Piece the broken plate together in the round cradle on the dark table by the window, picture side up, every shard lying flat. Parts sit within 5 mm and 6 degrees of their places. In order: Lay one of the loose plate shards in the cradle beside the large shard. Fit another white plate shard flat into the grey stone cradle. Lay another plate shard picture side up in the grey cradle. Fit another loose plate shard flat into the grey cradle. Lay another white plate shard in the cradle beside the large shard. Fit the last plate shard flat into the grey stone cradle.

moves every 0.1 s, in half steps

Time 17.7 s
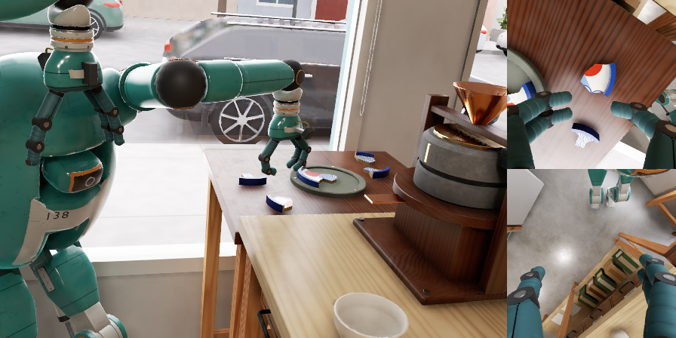C521 R438566435499600500557500582126t500425646i512574647m488574647e384523386 L528607532505600502423505437047t500533630i512468631m488469630e469548476

L467502462504512498500
L487500484500506500500
hold
hold
hold
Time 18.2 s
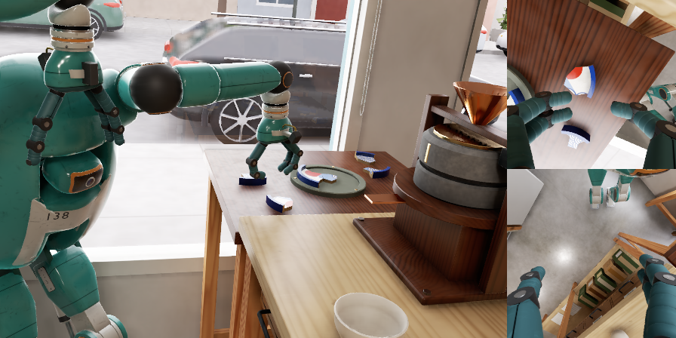C521 R438566435499600500557500582126t500425646i512574647m488574647e384523386 L522607525506600504418507443047t500533630i512468631m488469630e462550473

L503516497501500502500t500497499i500504500m500504500
L506532493501502502500t500489499i500512500m500512500
L508540492t500490500i500512500
L508540494501502502500t500498500i500500499m500499500
L505544496t500498499i500500499m500500499
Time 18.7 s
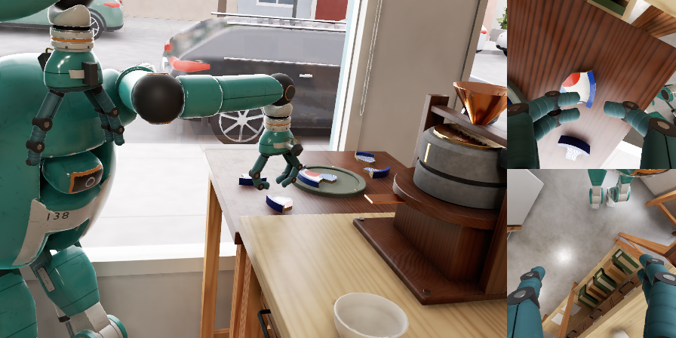C521 R438566435499600500557500582126t500425646i512574647m488574647e384523386 L523614524505600504417507444029t500524629i512478631m488478630e463555473

L502546499500500500500t500499500i500503500m500503500e504518498
L500538500i500504500m500505500e504516500
L498526501t500497501i500504501
L498518501t500499500i500501500m500501500
L500510500t500497498i500502499m500501499
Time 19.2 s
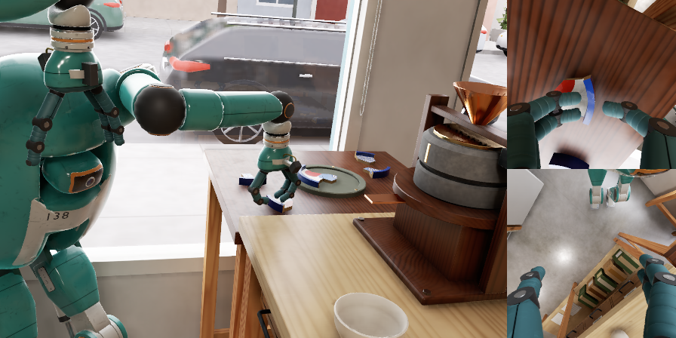C521 R438567435499600500557500582126t500425646i512574647m488574647e384523386 L523624524505600504417506445026t500522630i512480631m488480630e464559472

Lt500501500i500501500m500501500
Lt500499499i500502499m500502499
L500500500t500499501i500501501m500501501
Lt500499500i500501500m500501500
Lt500497501i500503501m500503501
Lt500496500i500505500m500505500
L501500502499500498500t500496500
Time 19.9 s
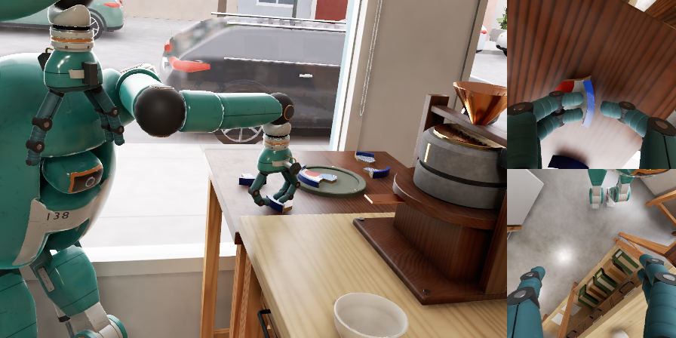C521 R438566435499600500557500582126t500425646i512574647m488574647e384523386 L524625524505600504417506444020t500520629i512482631m488482630e464560472

Lt500496500i500505500m500505500
L500500500t500497500i500505500m500505500
Lt500497500i500505500m500505500
Lt500496500i500505500m500505500
Lt500496500i500505500m500505500
